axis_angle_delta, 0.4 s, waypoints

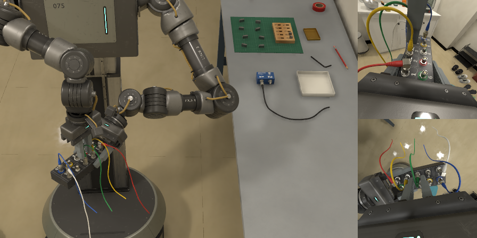R 555 15 284, 0 0 -100, 74 -67 0, 18. L 519 18 228, 68 -61 -40, -67 -75 0, 70. Camera 1764 173 1424, -76 7 -65, 8 100 1

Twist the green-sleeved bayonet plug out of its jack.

right position: -0.1 -0.1 -1.9; rotation: 0.61 -0.61 -0.50 0.1
left position: 0.0 0.0 0.2; rotation: -0.42 -0.66 -0.62 0.6; gripper: 6.0
